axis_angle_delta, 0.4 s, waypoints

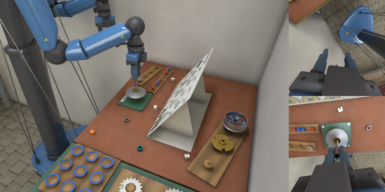R 436 -124 144, 0 0 -100, -27 -96 0, 18. L 251 180 175, 2 0 -100, -86 -50 -1, 49. Base. Camera 524 -982 704, -4 78 -62, 100 6 1

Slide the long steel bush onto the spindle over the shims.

right position: 0.0 0.0 -1.0; rotation: -0.42 -0.89 0.21 0.1; gripper: 0.0
left position: 0.0 0.0 0.0
base: 0.0 0.0 0.0
